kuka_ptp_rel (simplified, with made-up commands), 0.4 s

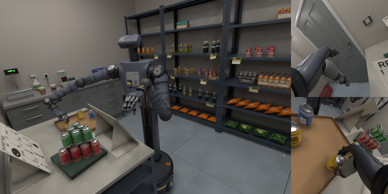R joints 61 64 -76 42 122 -93 -125, 448 -550 80, 0 0 -100, -12 99 0, 45, tips 15 16 124, 24 77 125, 6 76 125, -10 40 61, -21 40 55. L joints 22 15 -4 137 7 -86 13, 539 224 327, 57 0 -82, -82 0 -57, 96, tips 15 12 123, 21 -106 124, 4 -106 125, -13 -107 122, -28 -104 102. Torso joints 803. Base. Camera 1188 694 694, -82 -45 -34, -45 89 -9

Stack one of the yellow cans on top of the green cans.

R: PTP_REL {A1 7.28, A2 6.56, A3 2.36, A4 11.68, A5 -1.22, A6 -3.82, A7 12.30}
R: GRIP(30.7)
R: SET_ring({ring_x 0.1, ring_y 0.5, ring_z -2.8})
R: SET_little({little_x -0.5, little_y 0.9, little_z -2.3})
L: PTP_REL {A1 0.08, A2 0.03, A3 0.06, A4 -0.07, A5 0.09, A6 -0.03, A7 -0.02}
